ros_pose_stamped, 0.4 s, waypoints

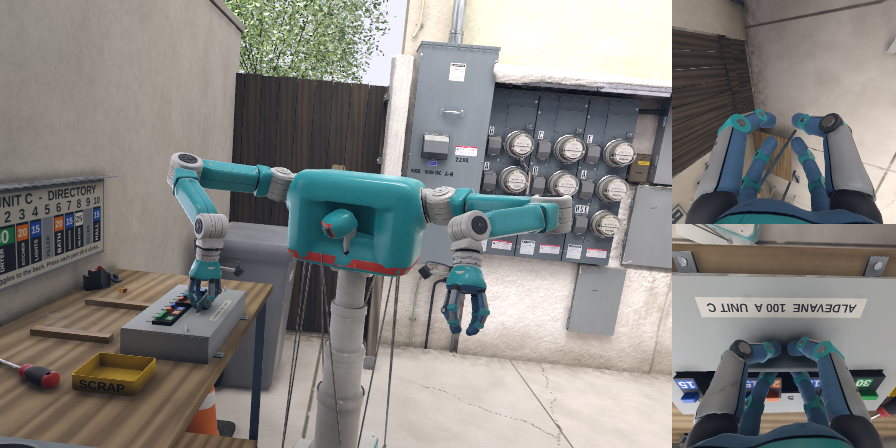R 447 -281 81, 4 -5 -100, 89 -46 7, 13, tips 0 -14 121, 14 0 122, 0 13 123, -12 0 123. L 502 391 185, 42 10 -90, -45 -84 -30, 27, tips 0 21 123, 21 0 123, 0 -20 123, -21 0 123. Base. Camera 1395 398 521, -93 -32 -17, -33 94 9
right_pose: {position: {x: 0.4470, y: -0.2810, z: 0.0807}, orientation: {x: 0.854, y: 0.519, z: 0.005, w: 0.035}}
right_gripper: {position: 0.0131}
right_thumb: {thumb_x: 0.0000, thumb_y: -0.0138, thumb_z: 0.1215}
right_index: {index_x: 0.0144, index_y: 0.0000, index_z: 0.1220}
right_middle: {middle_x: 0.0000, middle_y: 0.0127, middle_z: 0.1231}
right_ring: {ring_x: -0.0120, ring_y: 0.0000, ring_z: 0.1226}
left_pose: {position: {x: 0.5018, y: 0.3906, z: 0.1845}, orientation: {x: -0.941, y: 0.258, z: -0.194, w: 0.105}}
left_gripper: {position: 0.0274}
left_thumb: {thumb_x: 0.0000, thumb_y: 0.0206, thumb_z: 0.1234}
left_index: {index_x: 0.0208, index_y: 0.0000, index_z: 0.1232}
left_middle: {middle_x: 0.0000, middle_y: -0.0202, middle_z: 0.1228}
left_ring: {ring_x: -0.0208, ring_y: 0.0000, ring_z: 0.1232}
base: {forward: 0.0000, left: 0.0000, turn_left: 0.000}

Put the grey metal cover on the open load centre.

right_pose: {position: {x: 0.4463, y: -0.2813, z: 0.0792}, orientation: {x: 0.854, y: 0.520, z: 0.004, w: 0.036}}
right_gripper: {position: 0.0346}
right_thumb: {thumb_x: 0.0000, thumb_y: -0.0268, thumb_z: 0.1235}
right_index: {index_x: 0.0256, index_y: 0.0000, index_z: 0.1230}
right_middle: {middle_x: 0.0000, middle_y: 0.0210, middle_z: 0.1227}
right_ring: {ring_x: -0.0211, ring_y: 0.0000, ring_z: 0.1230}
left_pose: {position: {x: 0.5018, y: 0.3905, z: 0.1847}, orientation: {x: -0.941, y: 0.258, z: -0.194, w: 0.105}}
left_gripper: {position: 0.0283}
left_thumb: {thumb_x: 0.0000, thumb_y: 0.0213, thumb_z: 0.1226}
left_index: {index_x: 0.0206, index_y: 0.0000, index_z: 0.1228}
left_middle: {middle_x: 0.0000, middle_y: -0.0205, middle_z: 0.1230}
left_ring: {ring_x: -0.0207, ring_y: 0.0000, ring_z: 0.1228}
